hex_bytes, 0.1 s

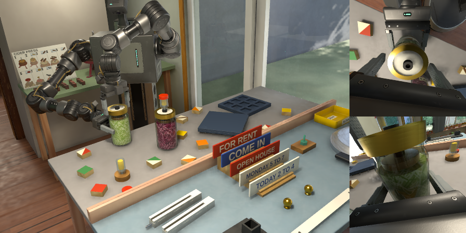R -294 656 1360, 83 17 -53, -53 0 -85, 93. L -293 564 1359, 0 100 0, 72 0 69, 106. Base. Camera 737, -3 41 91, 100 6 0

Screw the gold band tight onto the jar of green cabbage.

8008008008008008004238037FF8077FB8025850A5800800800
